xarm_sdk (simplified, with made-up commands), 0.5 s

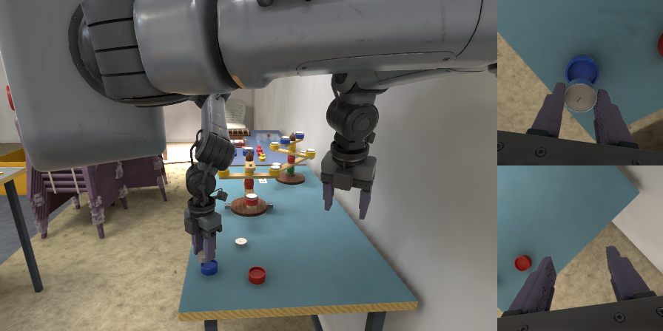R 432 -217 1054, 23 10 -97, 42 -91 0, 62. L 215 41 868, 0 0 -100, 25 -97 0, 37. Base. Camera -52 -558 1336, 53 78 -33, 83 -56 1
right.set_servo_cartesian([432.4, -217.5, 1053.6, 179.8, -14.9, 24.9])
right.set_gripper_position(560)
left.set_servo_cartesian([214.6, 41.3, 867.6, 179.8, -0.2, 14.7])
left.set_gripper_position(331)
base.move(0.0, 0.0, 0.0)

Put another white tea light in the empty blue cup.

right.set_servo_cartesian([432.3, -217.2, 1053.5, 179.7, -14.9, 24.9])
left.set_servo_cartesian([227.6, 44.2, 845.0, 179.9, -0.2, 15.2])
left.set_gripper_position(299)
base.move(0.0, 0.2, 0.0)
